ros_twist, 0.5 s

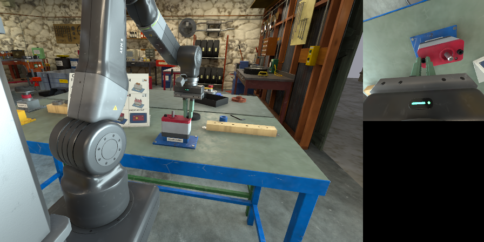R 434 -172 128, 0 0 -100, 18 98 0, 11. Base. Camera -264 -262 367, 92 15 -36, 17 -98 2

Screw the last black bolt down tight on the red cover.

twist: {linear: {x: 0.001, y: 0.000, z: 0.000}, angular: {x: 0.00, y: 0.01, z: -2.09}}
gripper: {position: 0.000}
cmd_vel: {linear: {x: 0.000, y: 0.000}, angular: {z: 0.000}}
